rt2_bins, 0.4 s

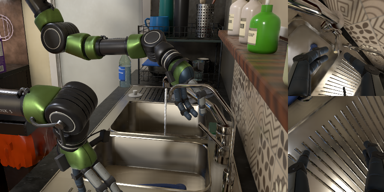R 558 -231 42, 33 7 -94, 79 -56 24, 126, tips 0 -75 146, 12 74 147, -12 74 147. L 763 10 167, 42 -22 -88, 52 -73 44, 37, tips 0 28 146, 12 -26 147, -12 -26 147. Camera 755 -736 441, -17 94 -30, 98 18 0

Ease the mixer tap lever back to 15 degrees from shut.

0 128 128 128 128 128 128 0 128 128 128 128 128 128 128 128 128 128 127 128 128 128 130 180 128 128 128 128 128 128 128 128 128
